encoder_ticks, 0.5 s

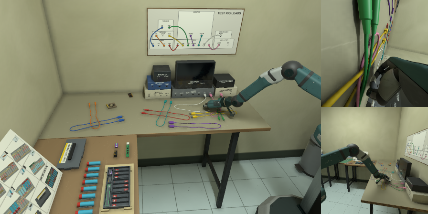R joints 48 60 84 -29 -67, 546 -570 831, 1 -83 -56, 100 -1 3, 4, tips 18 33 106, 18 59 108, 6 44 66. Torso joints 606. Base. Camera 1046 766 1633, -10 -85 -51, -99 10 2
2590,2735,3007,1715,1288,4,18,33,106,18,59,108,6,44,66,606,0,0,2048

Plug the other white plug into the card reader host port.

2590,2620,3024,1847,1329,0,18,40,103,19,51,104,6,44,63,606,0,0,2048
